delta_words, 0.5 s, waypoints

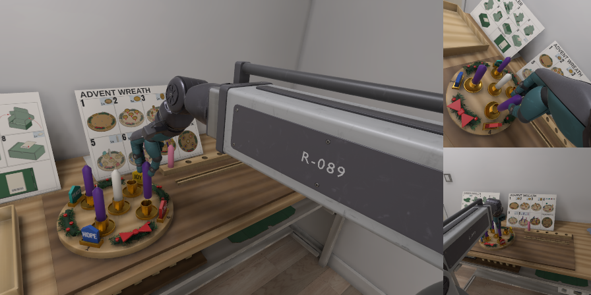R -149 321 517, 0 100 1, -82 -1 57, 14, tips 15 33 122, 23 62 123, 6 62 123, -8 29 64, -17 31 56. Base. Camera 493, 4 43 90, 100 -10 0

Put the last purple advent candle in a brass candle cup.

R left 3 down 11 near 4 tipaway 0 close 14t500513496i499495499m500493497r500499499l501500501 B500500500
